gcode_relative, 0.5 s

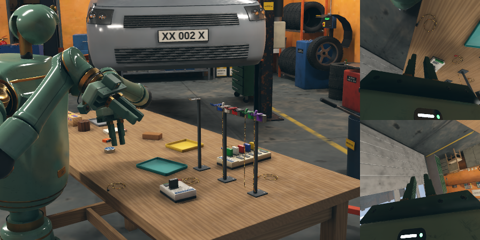R 513 -335 356, 81 -16 -57, 21 98 1, 20. L 335 63 175, 16 -18 -97, 64 77 -4, 20. Base. Camera 809 -1354 595, -18 96 -23, 98 18 -2

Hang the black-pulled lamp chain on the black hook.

M100 (base) -31.2 80.5 -12.7
